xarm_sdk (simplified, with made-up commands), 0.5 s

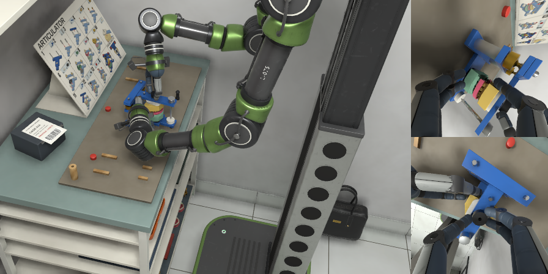R 455 -86 995, 1 0 -100, 51 -86 0, 21, tips 0 -21 145, 12 17 146, -12 18 146. L 475 -42 929, 13 -81 -57, 43 -48 77, 50, tips 0 34 145, 12 -33 146, -12 -33 146. Base. Camera 102 1089 1947, 10 -72 -68, -97 -21 8
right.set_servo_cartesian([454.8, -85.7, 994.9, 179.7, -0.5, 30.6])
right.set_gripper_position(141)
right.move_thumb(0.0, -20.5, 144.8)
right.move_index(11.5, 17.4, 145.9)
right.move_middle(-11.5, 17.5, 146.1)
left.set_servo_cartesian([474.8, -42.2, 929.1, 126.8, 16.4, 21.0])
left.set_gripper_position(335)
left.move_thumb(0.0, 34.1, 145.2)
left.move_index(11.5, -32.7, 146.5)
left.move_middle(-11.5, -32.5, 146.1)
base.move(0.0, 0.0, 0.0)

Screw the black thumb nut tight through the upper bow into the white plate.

right.set_servo_cartesian([456.0, -85.9, 995.1, 179.8, -0.1, -26.2])
right.set_gripper_position(24)
right.move_thumb(0.0, -10.5, 141.6)
right.move_index(11.5, 8.9, 143.9)
right.move_middle(-11.5, 9.9, 144.1)
left.set_servo_cartesian([474.2, -42.4, 929.4, 126.8, 16.4, 21.0])
left.set_gripper_position(337)
left.move_thumb(0.0, 34.3, 145.0)
left.move_index(11.5, -32.6, 146.7)
left.move_middle(-11.5, -31.9, 146.0)
